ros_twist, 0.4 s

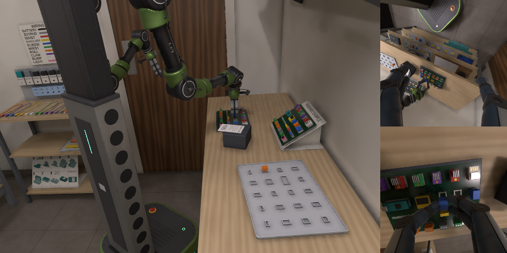R 554 -247 62, -6 -4 -100, -83 -56 8, 11, tips 0 -14 145, 12 14 146, -12 14 146. L 441 190 270, 0 -48 -88, 68 64 -36, 126, tips 0 75 145, 12 -74 147, -12 -74 147. Base. Camera -616 -990 679, 66 61 -44, 64 -76 -10

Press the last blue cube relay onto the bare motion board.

right_twist: {linear: {x: 0.001, y: -0.002, z: -0.001}, angular: {x: 0.00, y: 0.00, z: 0.00}}
right_gripper: {position: 0.000}
right_thumb: {thumb_x: 0.000, thumb_y: -0.008, thumb_z: 0.003}
right_index: {index_x: 0.000, index_y: 0.007, index_z: 0.002}
right_middle: {middle_x: 0.000, middle_y: 0.007, middle_z: 0.004}
left_twist: {linear: {x: 0.000, y: 0.000, z: 0.000}, angular: {x: 0.00, y: 0.00, z: 0.00}}
left_gripper: {position: 0.126}
left_thumb: {thumb_x: 0.000, thumb_y: 0.000, thumb_z: 0.000}
left_index: {index_x: 0.000, index_y: 0.000, index_z: 0.000}
left_middle: {middle_x: 0.000, middle_y: 0.000, middle_z: 0.000}
cmd_vel: {linear: {x: 0.000, y: 0.000}, angular: {z: 0.000}}
